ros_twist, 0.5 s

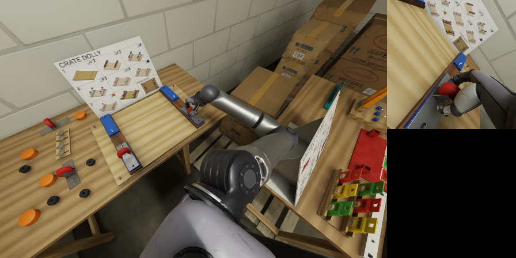R 360 -417 73, 0 0 -100, 96 -27 0, 46, tips 13 10 104, 20 68 106, 5 68 106, -8 34 56. Base. Head -54 57. Camera 90 -59 595, 32 -44 -84, -81 -58 0

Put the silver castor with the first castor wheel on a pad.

twist: {linear: {x: 0.028, y: 0.016, z: 0.122}, angular: {x: 0.02, y: 0.01, z: 0.16}}
gripper: {position: 0.047}
thumb: {thumb_x: 0.000, thumb_y: 0.000, thumb_z: 0.000}
index: {index_x: 0.000, index_y: 0.000, index_z: 0.000}
middle: {middle_x: 0.000, middle_y: 0.000, middle_z: 0.000}
ring: {ring_x: 0.000, ring_y: 0.000, ring_z: 0.000}
cmd_vel: {linear: {x: 0.000, y: 0.000}, angular: {z: 0.000}}
head: {pan: 0.00, tilt: 0.00}
